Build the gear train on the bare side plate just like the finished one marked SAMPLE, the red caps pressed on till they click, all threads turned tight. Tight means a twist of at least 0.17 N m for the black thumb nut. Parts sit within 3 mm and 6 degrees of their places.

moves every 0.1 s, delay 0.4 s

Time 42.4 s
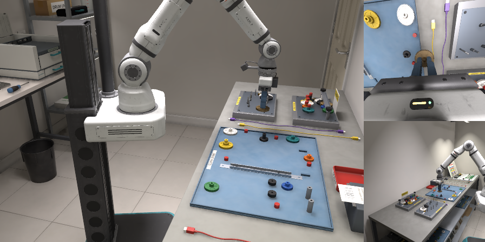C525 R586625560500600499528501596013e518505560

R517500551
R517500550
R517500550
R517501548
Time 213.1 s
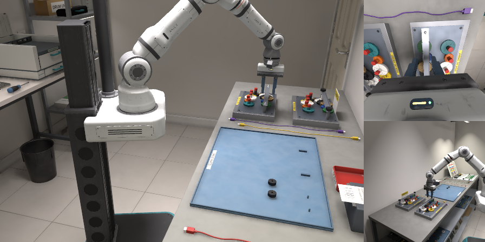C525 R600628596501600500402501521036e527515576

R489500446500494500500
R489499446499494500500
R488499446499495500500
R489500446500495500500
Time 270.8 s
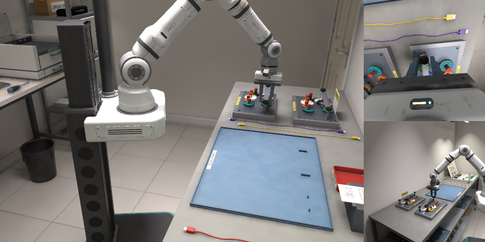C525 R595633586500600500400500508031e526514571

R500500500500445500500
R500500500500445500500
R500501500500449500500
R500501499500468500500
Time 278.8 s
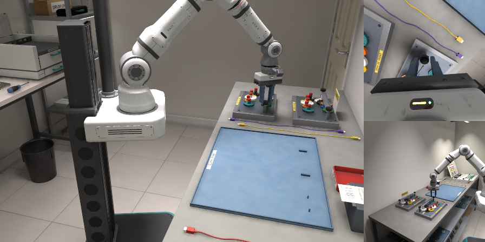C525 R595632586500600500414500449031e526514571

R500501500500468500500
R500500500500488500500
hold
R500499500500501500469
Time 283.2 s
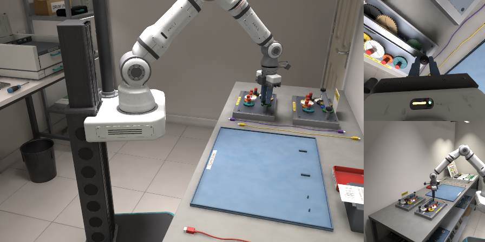C525 R595633586500600500543500410023e526514571

hold
R500500500500500500510
R500500500500500500508
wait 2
R500500500500488500500
R500499500500466500500
R500499500500450500500
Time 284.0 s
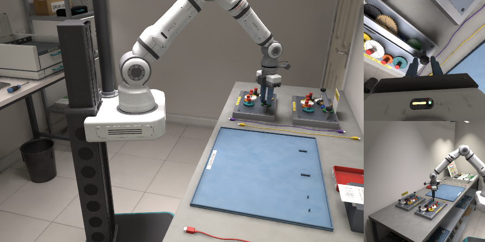C525 R595633586500600500543500410031e526514571

R499499500500445500500
R499499500501445500500
R500499500501445500500
R500500499500445500500
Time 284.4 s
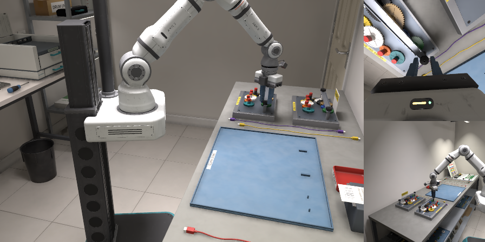C525 R595633586500600500577500436031e526514572

R500500500500445500500
R500500500500445500500
R500500500501445500500
R500500500501445501500
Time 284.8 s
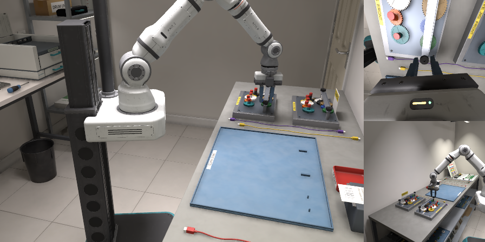C525 R595633586500600500599500514031e526514571

R500500500500445501500
R500500500500445500500
R499499500500445500500
R499499500500445500500
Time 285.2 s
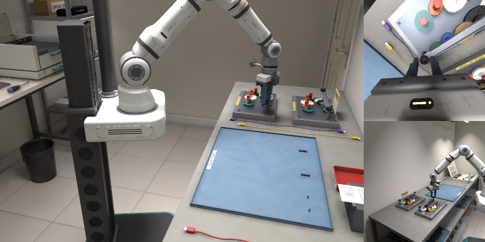C525 R595633586500600500556500583031e526514571

R500500500500445500500
R500500500501445500500
R500500500501445500500
R500500500500445500500
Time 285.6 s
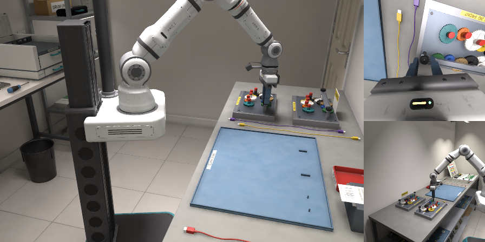C525 R595633586500600500476500597031e526514571

R500500500500445500500
R500499500500445500500
R500499499500445500500
R500500500500445500500
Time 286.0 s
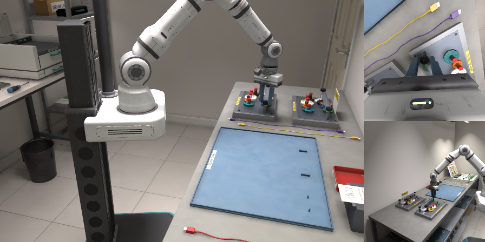C525 R595633586500600500412500548031e526514571

R500500500500445500500
R500500500501445500500
R499500500501445500500
R500500500500445500500
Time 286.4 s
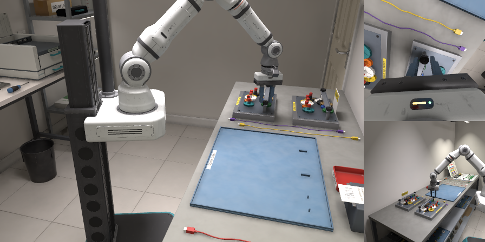C525 R595633586500600500405500467031e526514571

R500500500500445500500
R500501500500457500500
R500501500500479500500
hold
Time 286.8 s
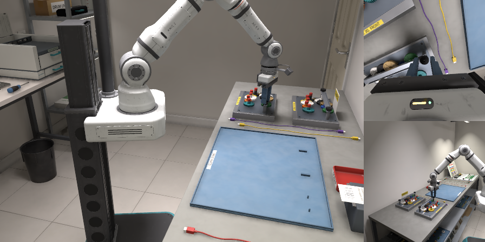C525 R595633586500600500460500408031e526514571

hold
R499500500500501500469
hold
hold
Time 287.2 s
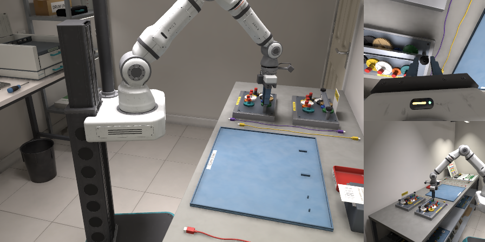C525 R595633586500600500499500400031e526514572

hold
hold
hold
R500500500500512500500
R500500500500534500500
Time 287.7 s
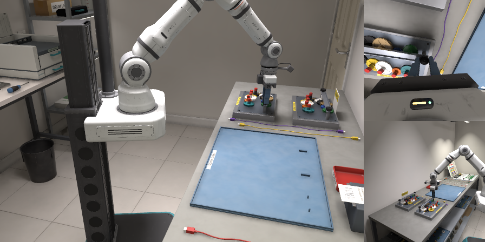C525 R595633586500600500498500400023e526514572

R500500500500550500500
R500500500500555500500
R500500500500555500500
R500500500500555500500
R500499500499555500500
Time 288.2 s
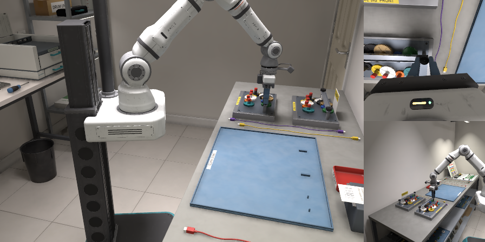C525 R595633586500600500465500406023e526514571

R500499500499555500500
R500499500499555500500
R500499500500555500500
R500499500500555500500
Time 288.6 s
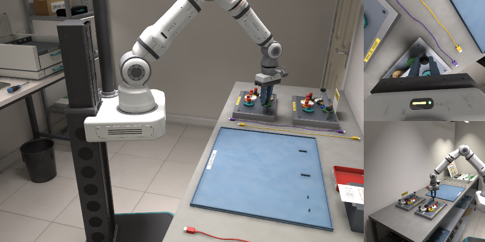C525 R595633586500600500407500463023e526514571

R500499500499555500500
R500499500499555500500
R500499500500555500500
R500499500500555499500
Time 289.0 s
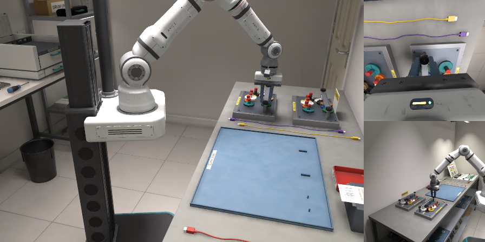C525 R595633586500600500410500543023e526514571

R500499500499555499500
R500499500499556500500
R500499500499555500500
R500499500499555500500
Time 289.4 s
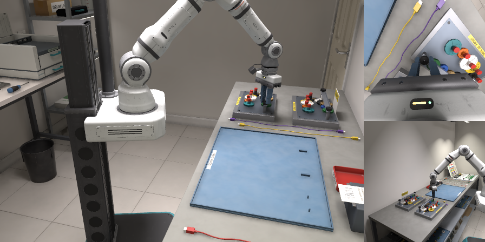C525 R595633586500600500471500596023e526514571

R500499500499555500500
R500499500499555500500
R500499500499555500500
R500499500499555500500
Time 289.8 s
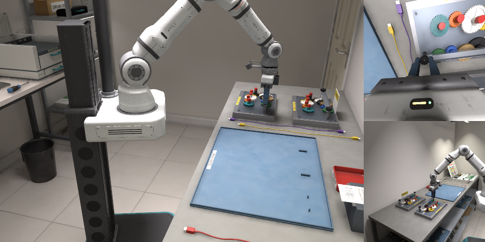C525 R595633586500600500551500586023e526514571

R500499500499555500500
R500499500500555500500
R500499500500556500500
R500499500500556500500
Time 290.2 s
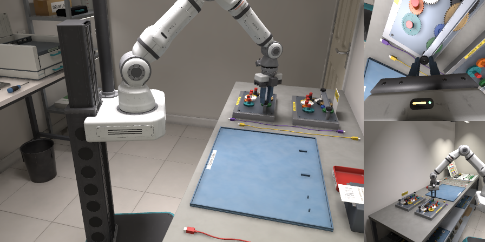C525 R595633586500600500598500520023e526514571

R500499500499555500500
R500499500499542500500
R500499500500521500500
hold
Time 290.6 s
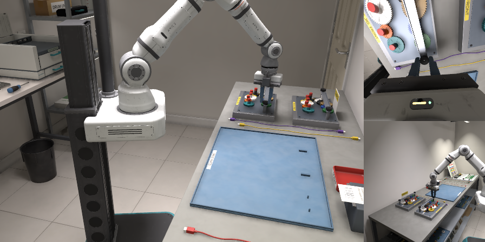C525 R595633586500600500580500440023e526514571

hold
hold
hold
hold
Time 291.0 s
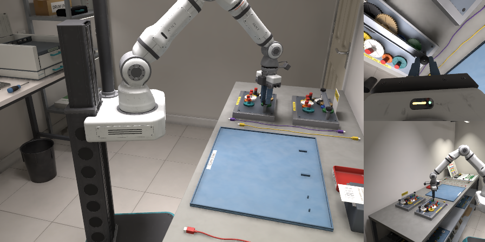C525 R595633586499600500542500409023e526514571

R500498500
hold
hold
R500498500500500499510
R500498500500500499508
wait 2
R500500500499487500500
R500499500500465500500
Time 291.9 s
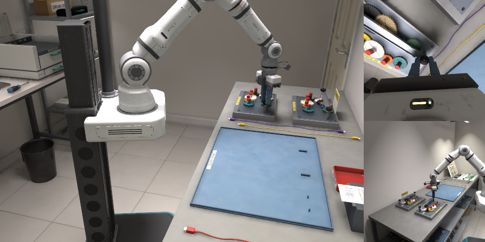C525 R595633586500600500542500409023e526514571

R499499500500451500500
R499499500500446500500
R500500500500445501500
R500500500500445501500
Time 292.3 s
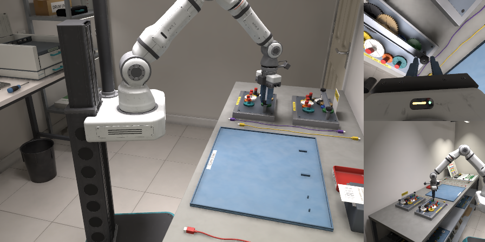C525 R595633586500600500555500417031e526514571

R500500500501446500500
R500499500501446500500
R500499500500445500500
R500500500500445500500
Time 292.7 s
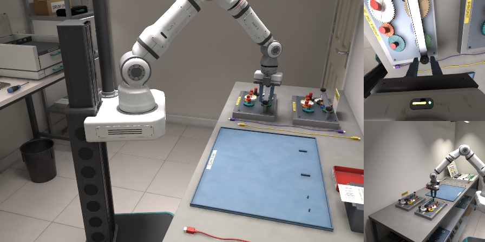C525 R595632586500600500599500483031e526514572

R499500500500445500500
R500500499500445500500
R500500500500445501500
R500500500500446501500
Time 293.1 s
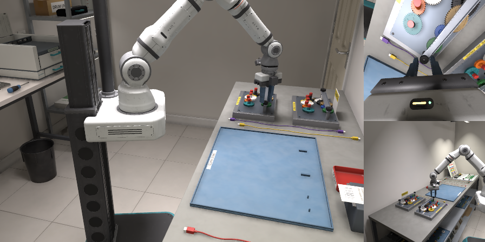C525 R595632587500600500579500561031e526514571

R500500500501446500500
R499499500501445500500
R500499500500445500500
R500500500500445500500
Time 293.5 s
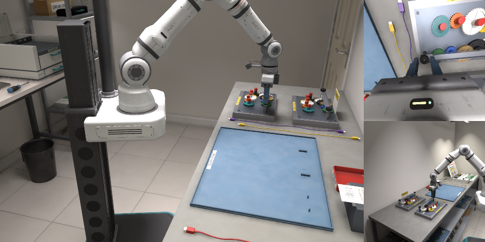C525 R595632586500600500509500600031e526514572

R500500500500445500500
R500500500500445500500
R500500500500445500500
R500500500500446500500
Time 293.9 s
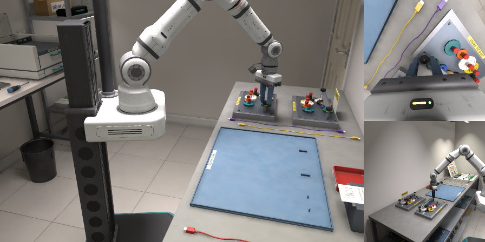C525 R595632586500600500433500574031e526514571

R499500500500446500500
R499500500501445500500
R500501500501457500500
R500501499500480500500
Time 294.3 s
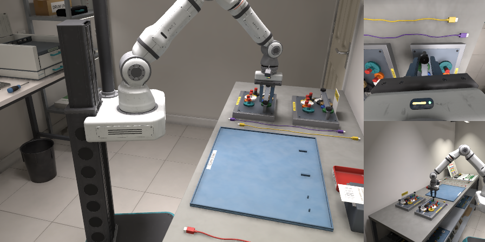C525 R595633586500600500400500500031e526514571

R500500500
hold
R500499500500500500469
hold
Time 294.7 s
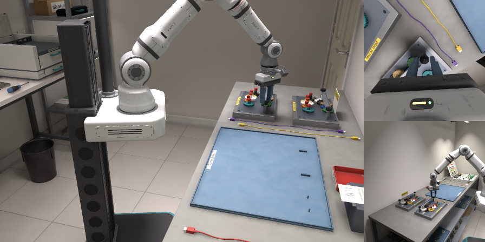C525 R595633586500600500422500437031e526514571

hold
hold
hold
hold
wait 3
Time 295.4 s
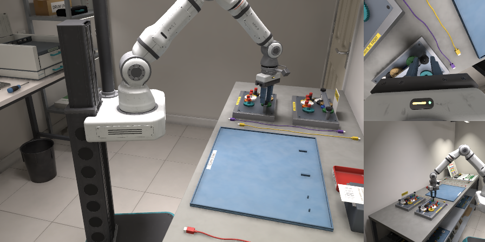C525 R595633586500600500423500436031e526514571

hold
R500500500500512500500
R500500500500535500500
R500500500500550500500
R500500500500554500500
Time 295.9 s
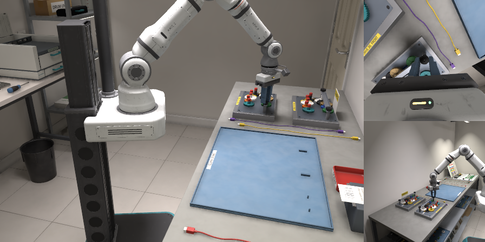C525 R595633586500600500423500436023e526514571

R500500500499555500500
R500500500499556500500
R500500500500556500500
R500500500500555500500
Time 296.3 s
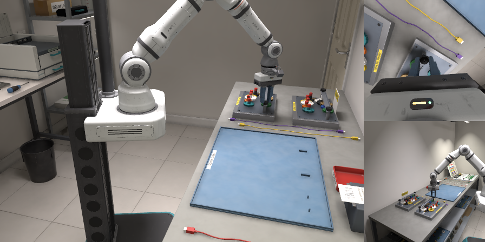C525 R595633586500600500401500485023e526514571

R500500500500555500500
R500500500499555500500
R500500500499555500500
R500500500499555500500
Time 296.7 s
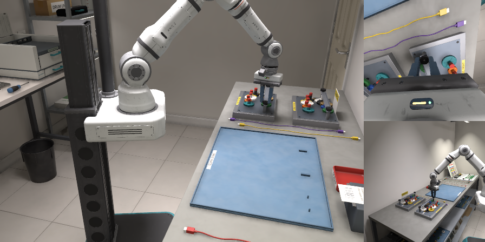C525 R595633586500600500423500564023e526514571

R500500500499556499500
R500500500499556499500
R500500500499555500500
R500500500500555500500
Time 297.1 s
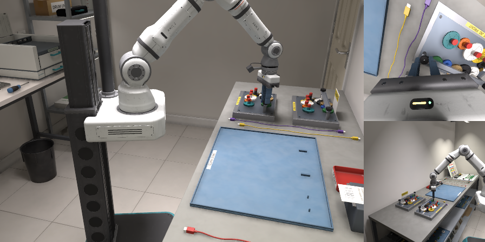C525 R595633586500600500495500600023e526514571

R500500500500555500500
R500500500500555500500
R500500500500550500500
R500500500500542500500
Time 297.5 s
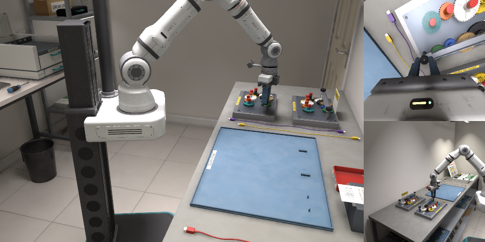C525 R595633586500600500571500570023e526514571

R500500500500532500500
R500500500500523500500
R500500500500514500500
R500500500500507500500
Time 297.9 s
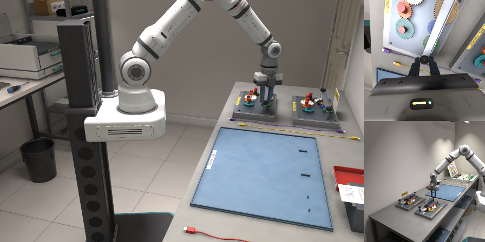C525 R595633586500600500600500501023e526514571

hold
hold
hold
hold
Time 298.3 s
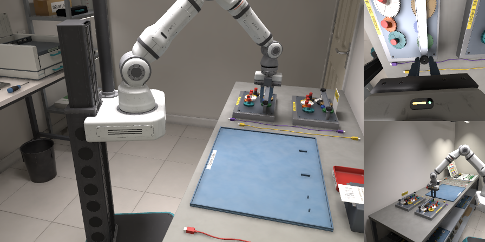C525 R595633586500600500596500472023e526514571

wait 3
R500501500499523500500
R500501500499547500500
R500500500500556500500
R500500500500552500500
R500500500500533500500
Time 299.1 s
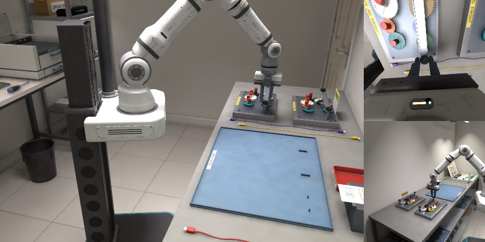C525 R595633586500600500595500467023e526514571

R500500500500513500500
R500500500
hold
R500500500500500500514
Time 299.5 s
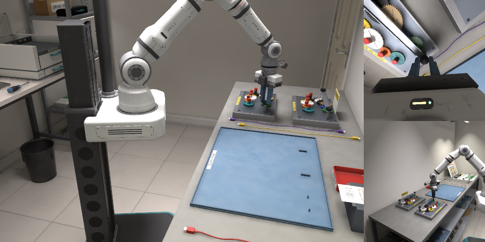C525 R595633586500600500547500412023e526514571

hold
hold
hold
hold
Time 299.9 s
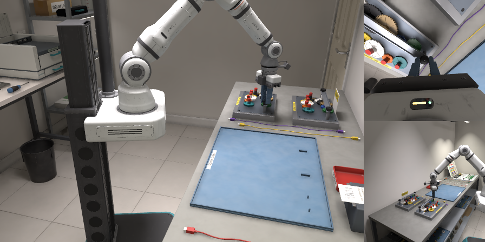C525 R595633586500600500543500410023e526514571

hold
R500491500
R500480500500500500523
R500469500500495500500
R500463502500489500500
